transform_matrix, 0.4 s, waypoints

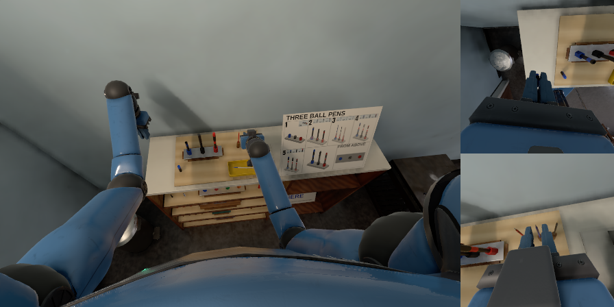R 637 -160 122, 79 -1 -62, -1 -100 1, 20. L 635 281 199, 0 -1 -100, -23 -97 1, 9. Base. Camera 98 -9 859, 52 -7 -85, -13 -99 0
right matrix: 0.618 -0.009 0.786 0.637 -0.001 -1.000 -0.010 -0.160 0.786 0.005 -0.618 0.122; gripper: 0.020
left matrix: 0.972 -0.235 -0.004 0.635 -0.235 -0.972 -0.006 0.281 -0.002 0.007 -1.000 0.199; gripper: 0.009
base: 0.000 0.000 0.000

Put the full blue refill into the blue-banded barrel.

right matrix: 0.618 -0.009 0.786 0.652 -0.002 -1.000 -0.010 -0.160 0.786 0.005 -0.618 0.122
left matrix: 0.972 -0.235 -0.004 0.635 -0.235 -0.972 -0.006 0.281 -0.003 0.007 -1.000 0.199; gripper: 0.000
